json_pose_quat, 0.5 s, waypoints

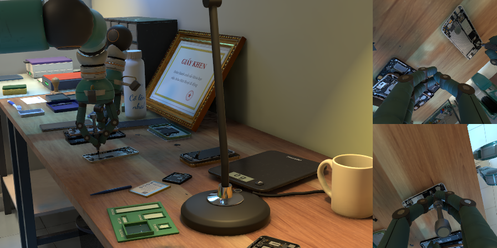R 507 -87 58, 1 0 -100, -95 32 -1, 3, tips 0 -9 145, 12 9 146, -12 13 145. L 562 49 56, -29 -12 -95, -70 -65 29, 0, tips 0 6 145, 12 -4 146, -12 -3 146. Base. Camera 172 -1256 391, 43 87 -25, 90 -45 -2
{"right": {"position": [0.507, -0.087, 0.058], "rotation": [0.002, -0.581, 0.814, -0.003], "gripper": 0.003, "thumb": [0.000, -0.009, 0.145], "index": [0.012, 0.009, 0.146], "middle": [-0.012, 0.013, 0.145]}, "left": {"position": [0.562, 0.049, 0.056], "rotation": [0.112, 0.903, -0.400, -0.109], "gripper": 0.000, "thumb": [0.000, 0.006, 0.145], "index": [0.012, -0.004, 0.146], "middle": [-0.012, -0.003, 0.146]}, "base": [0.000, 0.000, 0.000]}

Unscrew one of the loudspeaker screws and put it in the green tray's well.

{"right": {"position": [0.511, -0.084, 0.056], "rotation": [-0.001, -0.903, 0.430, -0.003], "gripper": 0.000, "thumb": [0.000, 0.012, 0.134], "index": [0.012, -0.002, 0.142], "middle": [-0.012, -0.009, 0.135]}, "left": {"thumb": [0.000, 0.004, 0.144], "index": [0.012, -0.002, 0.145], "middle": [-0.012, -0.002, 0.146]}}
